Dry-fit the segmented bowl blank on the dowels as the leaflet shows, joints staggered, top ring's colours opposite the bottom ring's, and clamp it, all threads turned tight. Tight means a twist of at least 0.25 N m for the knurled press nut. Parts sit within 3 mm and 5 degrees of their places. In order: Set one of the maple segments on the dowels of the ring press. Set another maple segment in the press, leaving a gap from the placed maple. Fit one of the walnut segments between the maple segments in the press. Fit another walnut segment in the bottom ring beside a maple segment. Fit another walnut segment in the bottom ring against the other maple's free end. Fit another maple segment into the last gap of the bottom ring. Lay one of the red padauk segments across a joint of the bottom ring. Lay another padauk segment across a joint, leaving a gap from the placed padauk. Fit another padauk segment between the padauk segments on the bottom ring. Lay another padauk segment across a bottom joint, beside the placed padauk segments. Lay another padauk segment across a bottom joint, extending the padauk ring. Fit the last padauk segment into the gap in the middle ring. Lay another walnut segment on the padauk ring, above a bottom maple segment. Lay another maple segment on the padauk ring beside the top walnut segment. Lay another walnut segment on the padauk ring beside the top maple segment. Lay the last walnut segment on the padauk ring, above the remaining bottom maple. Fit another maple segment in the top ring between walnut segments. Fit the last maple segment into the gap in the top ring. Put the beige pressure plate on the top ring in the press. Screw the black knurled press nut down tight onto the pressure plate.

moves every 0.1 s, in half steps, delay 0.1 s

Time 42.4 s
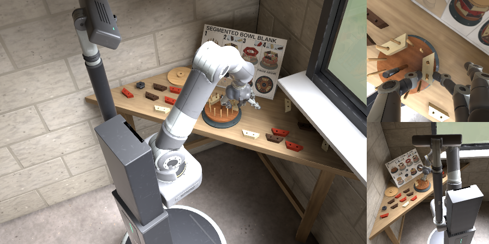C549 R544823560497597525599500514022t500475676i530595676m500520678r470608671e513688479

Rt500501500m500499500
R500506500
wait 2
R500504500t500492500i500507497m500508499r500504497
Rt500491501i500517491m500509499r500509494
R500500500t500490501i500519489m500509499r500513490
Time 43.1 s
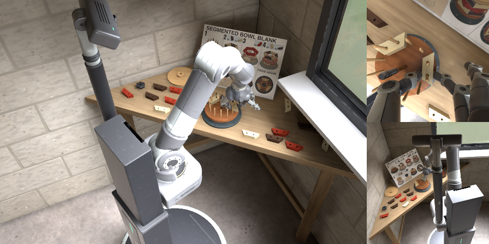C549 R544824560497597525599500514025t500474675i530596676m500522679r470608670e513688479

R498494499t500491501i500516490m500503500
R498476499t500493500i500514489r500509492
R501454498498498499500t500501500i500510492r500506495
R509432490496492499500t500504500i500507494m500499500
R519428479492482498500t500505500r500502498
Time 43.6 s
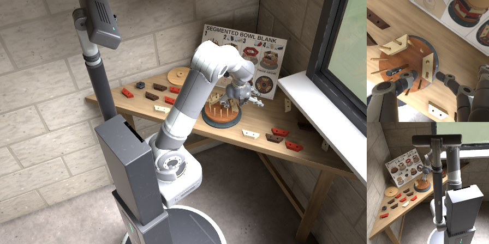C549 R544818560497597525599499514042t500464676i530620661m500529678r470622659e510686478

R532460464487470496500i500502498
R542498453481460494500
R550520447479454493500
R552526441480452490500r500503497
R551528438480450485500r500503497
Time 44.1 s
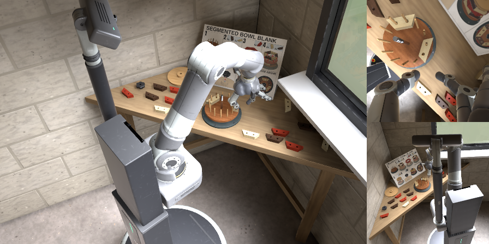C549 R553811550497599511590498544037t500469676i530624657m500529678r470620661e510686475

R550530436480450483500e520508498
R551530437483450482500r500503497
R551530437485450481500r500503497
R545528443487454481500r500503497
R538528451489460482500r500507494
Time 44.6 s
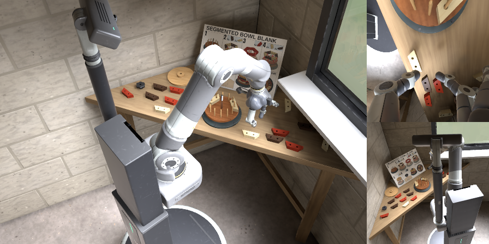C549 R568819532511599496559497581037t500469676i530624657m500529678r470618663e514688473

R528526465494472486500
R515524480497484491500r500507494
R505516491
hold
R500500500500500500500
